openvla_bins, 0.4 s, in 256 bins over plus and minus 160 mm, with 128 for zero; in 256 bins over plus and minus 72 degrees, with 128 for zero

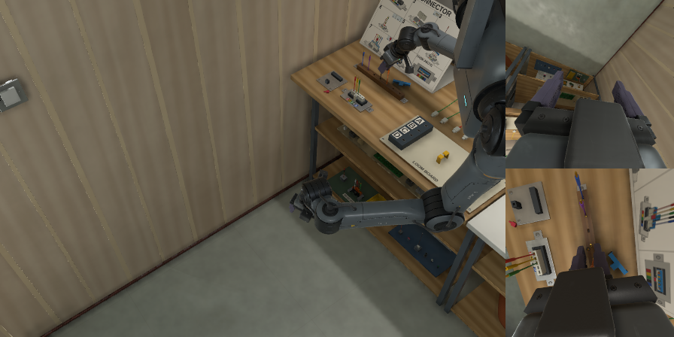R 518 -396 2137, -19 33 93, 81 -47 33, 18. L 169 145 1644, -1 39 92, -85 -49 20, 94. Base. Camera 1496, -6 -64 -76

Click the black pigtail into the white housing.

128 128 128 128 128 128 8 128 128 128 128 128 128 255 128 128 128
